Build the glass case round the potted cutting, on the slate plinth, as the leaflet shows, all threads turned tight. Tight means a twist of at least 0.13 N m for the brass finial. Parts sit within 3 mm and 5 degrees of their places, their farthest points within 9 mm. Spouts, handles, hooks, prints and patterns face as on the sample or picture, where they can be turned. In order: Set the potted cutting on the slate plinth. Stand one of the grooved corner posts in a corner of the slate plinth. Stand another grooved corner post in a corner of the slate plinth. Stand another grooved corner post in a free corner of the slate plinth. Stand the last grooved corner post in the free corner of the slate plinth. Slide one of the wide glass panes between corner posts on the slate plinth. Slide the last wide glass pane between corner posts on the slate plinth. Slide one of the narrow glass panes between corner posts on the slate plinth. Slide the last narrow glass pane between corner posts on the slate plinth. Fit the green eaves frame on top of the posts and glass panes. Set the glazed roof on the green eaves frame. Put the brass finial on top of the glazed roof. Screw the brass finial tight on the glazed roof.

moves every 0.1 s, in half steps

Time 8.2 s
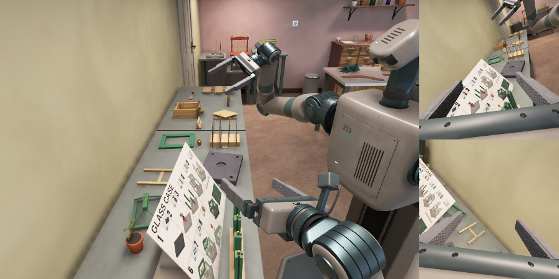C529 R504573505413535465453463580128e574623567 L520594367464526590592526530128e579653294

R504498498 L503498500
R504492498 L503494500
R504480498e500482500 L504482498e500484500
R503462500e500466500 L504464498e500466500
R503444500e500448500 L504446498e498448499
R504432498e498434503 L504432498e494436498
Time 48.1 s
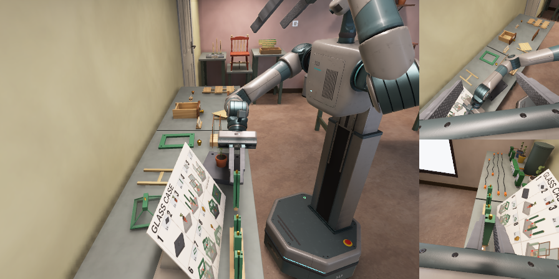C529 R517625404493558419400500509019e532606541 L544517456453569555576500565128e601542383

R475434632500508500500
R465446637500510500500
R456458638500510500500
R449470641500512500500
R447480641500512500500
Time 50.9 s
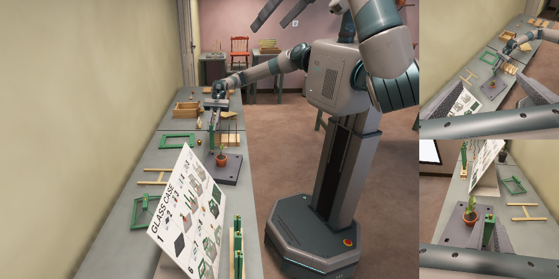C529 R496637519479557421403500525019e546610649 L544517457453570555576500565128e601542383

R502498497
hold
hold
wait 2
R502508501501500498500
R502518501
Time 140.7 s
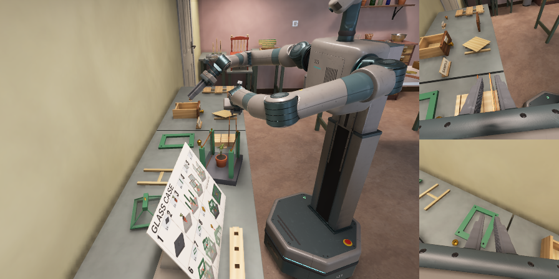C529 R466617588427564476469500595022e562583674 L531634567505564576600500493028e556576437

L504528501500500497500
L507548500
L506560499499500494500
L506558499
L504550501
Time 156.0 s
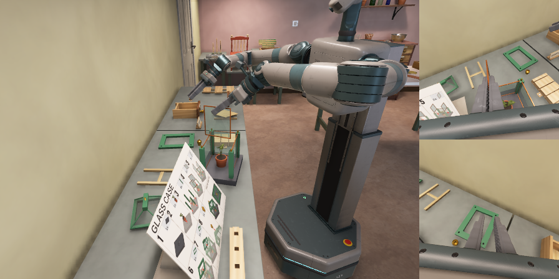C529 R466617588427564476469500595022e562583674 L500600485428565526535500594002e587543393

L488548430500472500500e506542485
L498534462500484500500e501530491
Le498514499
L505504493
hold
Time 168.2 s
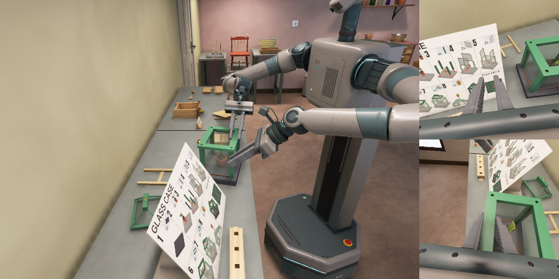C529 R523633491482571432403500526027e528607620 L514623431427566519525500597022e629556369

R502512501
hold
hold
R500508503500500500523
hold
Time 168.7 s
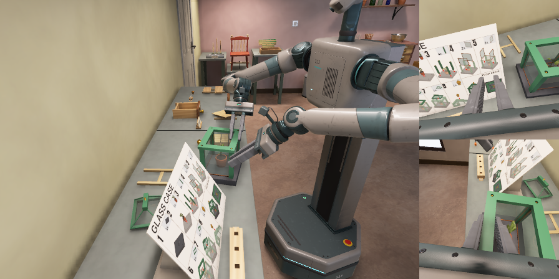C529 R523635491481570432403500526029e528607620 L514623431427566519525500597022e628556369

hold
hold
hold
hold
hold
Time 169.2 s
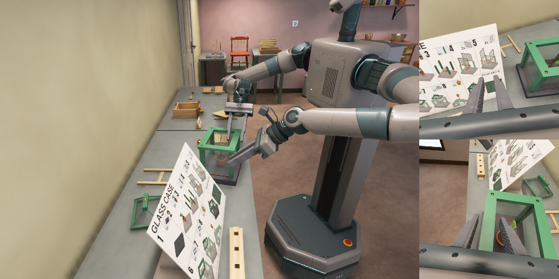C529 R523636492482571432403500526050e528608620 L514623431427566519525500597022e629556369

hold
R502478501 L506480495500502500500
R502456504 L513458485502506501500
R504434518 L526426467500508503500e556460490
R509428539500502500500 L535404454502508504500e573452490
R518436572 L543388442
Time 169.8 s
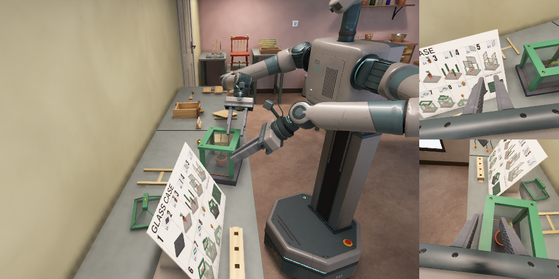C529 R523628494481571432403500526050e526603621 L517614426427565521528500596022e636551367

R525446593498500499500e522450594 L543384442500502503500
R528464596498498499500 L537400451
R525476582 L528424464
R519488550 L517454480
hold
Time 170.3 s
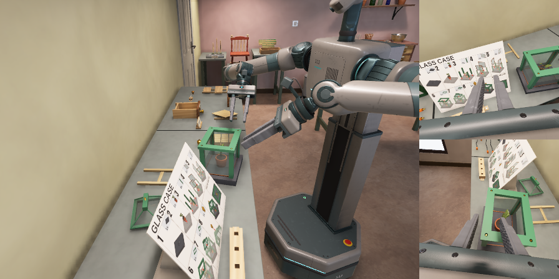C529 R528620510482570431403500526050e531596638 L524595417427564522529500596022e650547366

L502492497
hold
hold
hold
hold
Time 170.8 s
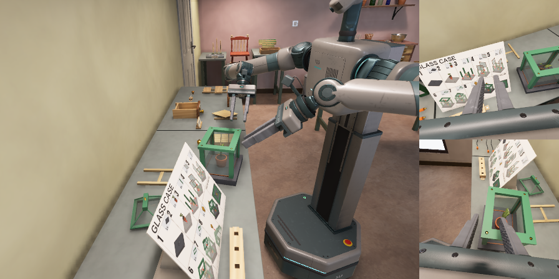C529 R528620511482570431403500525050e532595639 L524594416427564522529500596022e651547366

hold
B502504498
B506511494
B512521488
R501500496500500500500 B517529484
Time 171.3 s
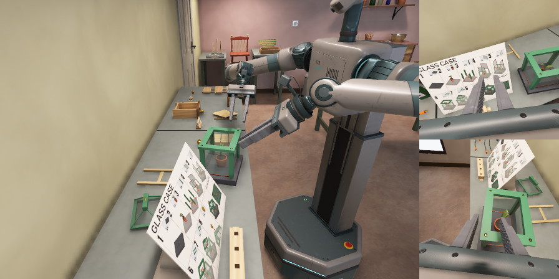C529 R526620508480570431404500528050e533595636 L520594414427564523531500595022e647547362

B522537480
L502502494 B525543476
B529549472
B532554470
B535558468
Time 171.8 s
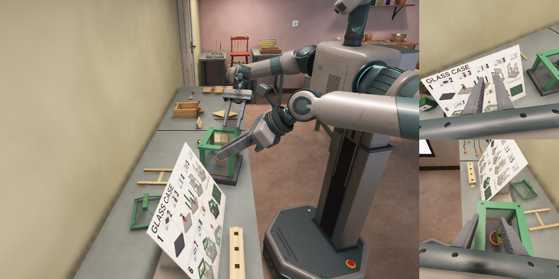C529 R518620493474570433407500536050e536595621 L503594399430564530540500592022e626547338

B537561466
B538563464
B538564464
B538563464
B537561466
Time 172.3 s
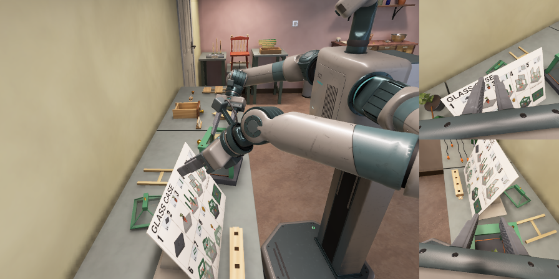C529 R504620474466570437412500548050e538595599 L477595383434564539551500586022e592547307

B535558468
B532554470
B529548472
B525542476
B520536480
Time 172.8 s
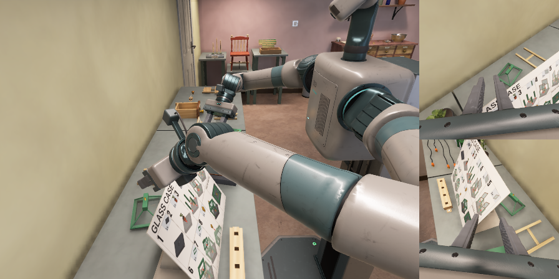C529 R491620460460570441417500556050e538595581 L456595372438564545559500581022e561547285

B516529484
B511520489
B507511494
hold
hold
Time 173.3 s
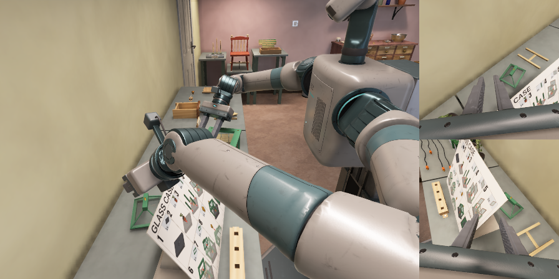C529 R487620457458570442419500559050e538595575 L449595370440564547561500579022e550547278

hold
hold
hold
hold
hold
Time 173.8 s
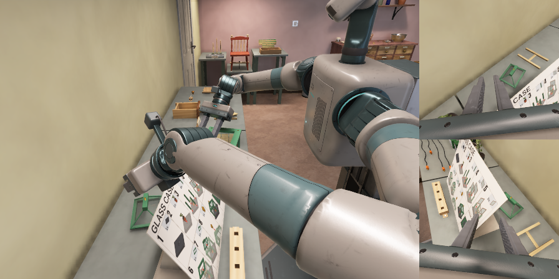C529 R487620457458570442419500559050e537595575 L450595370440564547561500579022e550547278

hold
hold
R489494512500494500500
R473490525500486500500
R444492541500478500500
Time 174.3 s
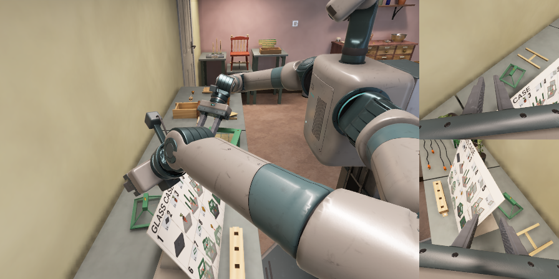C529 R486620458460570441417500556050e538594576 L450595370440564547561500579022e550547278

R420500551503470500494
R398518548504466498500
R386534532507466497500
R383550506507466497500
R386560481510464497500
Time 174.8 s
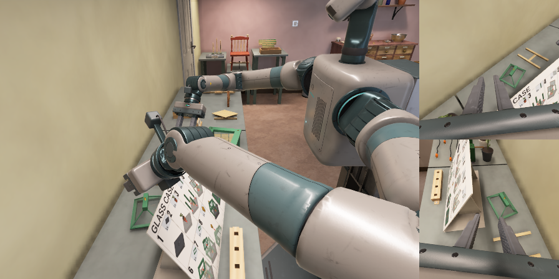C529 R464625465477573435406501534044e535592574 L450595370440564547561500579022e550547278

R396564453511464498500
R404564435513464499500
R414564417512464501500
R422564406512464501500
R432562395510464503500
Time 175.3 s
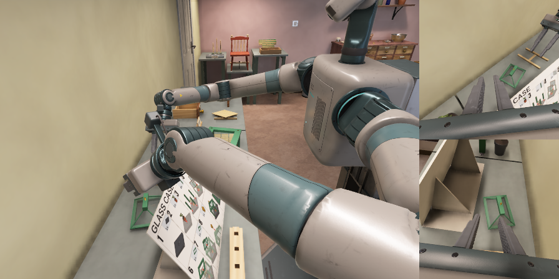C529 R444638451496577437400501509044e515596550 L450595370440564547561500579022e550547278

R441560390510466503500
R451562389508466503500
R459560395508468503500
R471556416506476502500
R483550441505484503500
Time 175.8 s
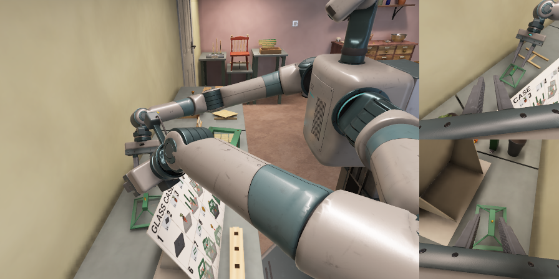C529 R434651430509580441401501487044e501596519 L450595370440564547561500579022e550547278

R493534468503492502500
hold
hold
hold
hold
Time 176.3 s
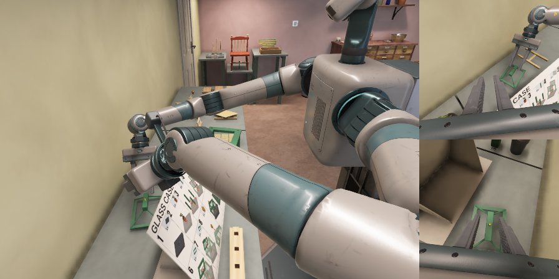C529 R434654427510581442401500484044e500597512 L450594370440564547561500579022e550547278

hold
R500512500
R498526499499498502500
R498538499
R498540499
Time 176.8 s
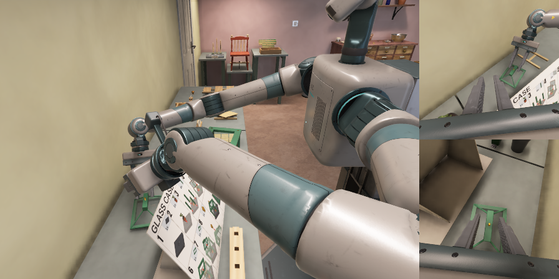C529 R433658427510581442401500483044e500599510 L450595370440564547561500579022e550547278

R499534502
R502530501
hold
hold
R503500502
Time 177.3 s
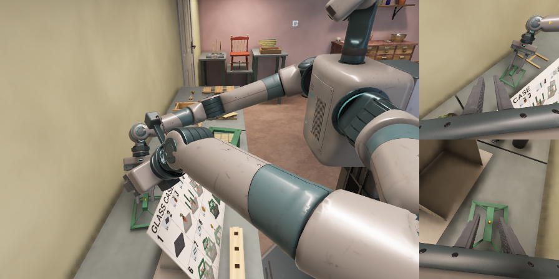C529 R433663427510581442401500483044e501601508 L450595370440564547561500579022e550547278

R503498502502500501460
R503498502502500501460
R502498501500500500460
R502498501500500500483
hold
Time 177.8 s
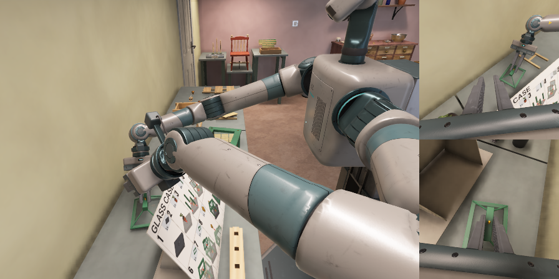C529 R433663427510581442401500483017e501601508 L450595370440564547561500579022e550547278

hold
R503478502
R503454507
R504422522500502500500
R507400542500504500500
R511390567500506500500
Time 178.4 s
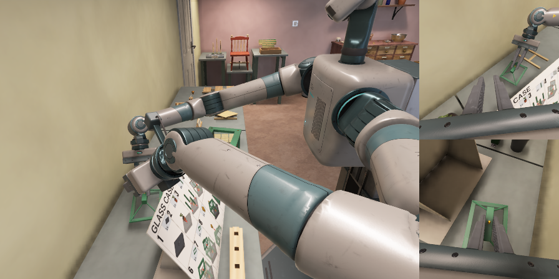C529 R433656428509581442401500484017e500597513 L450595370440564547561500579022e550547278

R518390586498506499500
R524398601498506499500
R533404606498506499500
R543412609498506499500
R551416607500506500500
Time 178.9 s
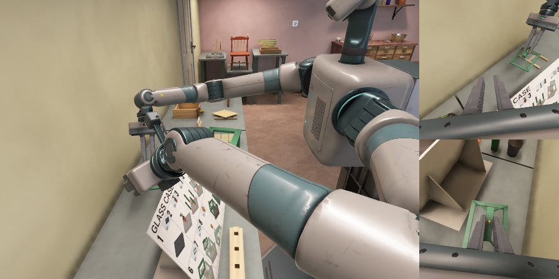C529 R437634448506581442401500489017e504589535 L450595370440564547561500579022e550547278

R561420607500506500500
R570424606
R579428603498506499500
R587432598498506499500
R595438591498508499500
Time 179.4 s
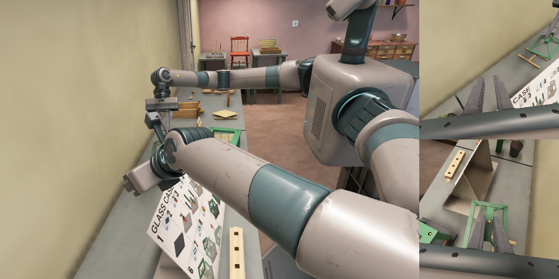C529 R451619469503581442400499494017e516584558 L450595370440564547561500579022e550547278

R602442587498508499500
R610448580500508497500
R617456573500510497500
R623464565501514498500e604478588
R628474558500516500500e614478585
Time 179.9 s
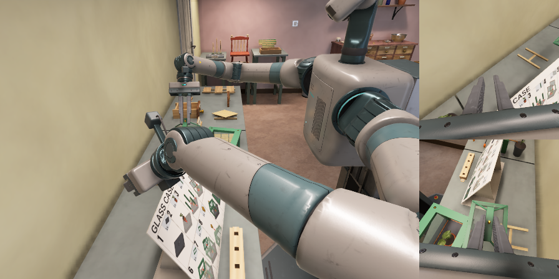C529 R473609485499581442400499501017e535580578 L450595370440564547561500579022e550547278

R632486552498520499500e626474585
R635498544498522499500
R631514536498524499500
R622528528498526499500
R598538518500522497500
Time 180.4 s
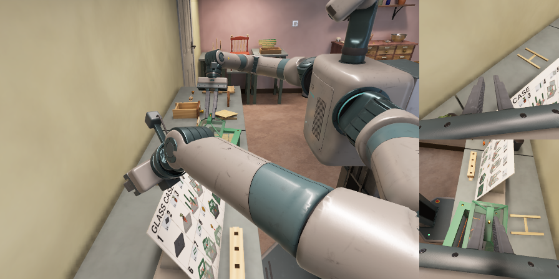C529 R496608494490581442401499516017e563575594 L450594370440564547561500579022e550547278

R569540510500516497500
R537530504
R516516502
hold
hold
